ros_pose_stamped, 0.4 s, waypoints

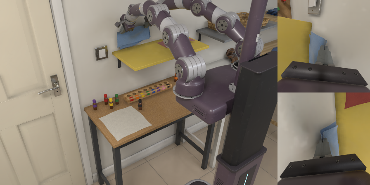R 758 -66 488, 69 0 -72, -72 0 -69, 2. L 760 113 486, 69 0 -73, 73 0 69, 2. Base. Camera -604 866 1027, 71 -45 -54, -55 -84 -2
right_pose: {position: {x: 0.7582, y: -0.0663, z: 0.4884}, orientation: {x: -0.654, y: 0.658, z: -0.264, w: 0.265}}
right_gripper: {position: 0.0021}
left_pose: {position: {x: 0.7601, y: 0.1125, z: 0.4858}, orientation: {x: 0.657, y: 0.657, z: 0.262, w: 0.260}}
left_gripper: {position: 0.0019}
base: {forward: 0.0000, left: 0.0000, turn_left: 0.000}

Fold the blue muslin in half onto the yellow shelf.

right_pose: {position: {x: 0.7627, y: -0.0660, z: 0.4878}, orientation: {x: -0.654, y: 0.657, z: -0.265, w: 0.266}}
right_gripper: {position: 0.0014}
left_pose: {position: {x: 0.7643, y: 0.1126, z: 0.4855}, orientation: {x: 0.657, y: 0.657, z: 0.263, w: 0.261}}
left_gripper: {position: 0.0014}
base: {forward: 0.0000, left: 0.0009, turn_left: 0.000}
